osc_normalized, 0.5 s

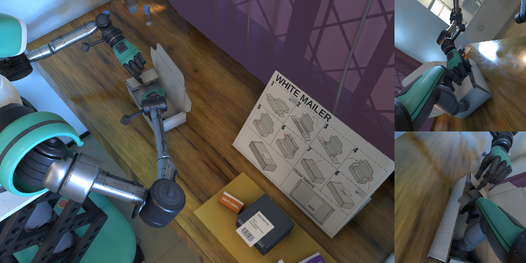R 477 -90 16, 23 -7 -97, 37 93 3, 46, tips 9 4 123, 14 86 125, 6 44 73, -10 40 65, -21 40 58. L 508 38 65, 13 -51 -85, 31 84 -45, 28, tips 15 -17 125, 14 -75 125, 6 -44 73, -10 -40 64, -21 -39 58. Base. Camera -26 -786 1185, 39 39 -84, 70 -71 0

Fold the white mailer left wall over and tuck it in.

[0.000, 0.000, 0.000, 0.000, 0.000, 0.000, 0.12, 0.000, 0.000, 0.000, 0.000, 0.000, 0.000, 0.000, 0.000, 0.000, 0.000, 0.000, 0.000, 0.000, 0.000, 0.000, 0.000, 0.000, 0.000, 0.000, 0.000, 0.000, 1.00, 0.011, -0.117, -0.034, 0.012, 0.110, -0.029, 0.000, 0.002, -0.032, -0.002, -0.002, -0.037, 0.003, -0.006, -0.021, 0.000, 0.000, 0.000]
